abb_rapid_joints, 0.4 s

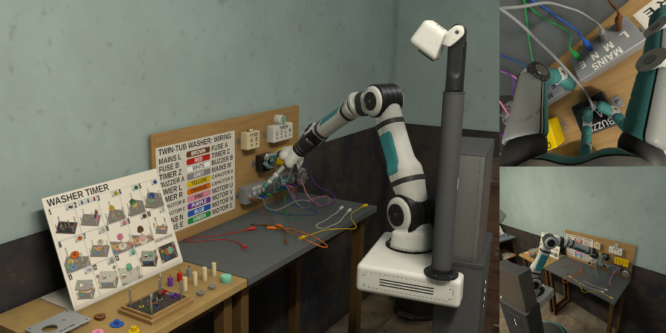R joints 37 20 99 48 26 -65, 660 -352 153, 71 -12 -70, 69 -12 72, 53, tips 0 -29 133, 113 -37 129, 12 35 135, -13 34 135, -113 -37 129. Torso joints 528. Base. Camera -268 1811 721, 42 -88 -22, -90 -43 0
MoveAbsJ [37.3,20.0,99.3,48.4,26.4,-65.4], vmax, fine, tool0;
g_MoveTo 52.9;
Set_thumb [0.0,-29.2,132.8];
Set_index [112.7,-36.6,129.2];
Set_middle [12.3,35.5,135.3];
Set_ring [-13.0,34.3,135.0];
Set_little [-112.6,-36.9,129.4];
Set_torso [528.4];
Set_base [0.0,0.0,0.0];

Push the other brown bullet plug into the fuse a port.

MoveAbsJ [39.7,13.3,105.7,47.4,28.6,-65.8], vmax, fine, tool0;
g_MoveTo 45.2;
Set_thumb [0.0,-29.2,132.1];
Set_index [112.7,-36.6,129.6];
Set_middle [16.7,25.2,132.5];
Set_ring [-16.3,25.4,132.8];
Set_little [-112.8,-37.0,129.2];
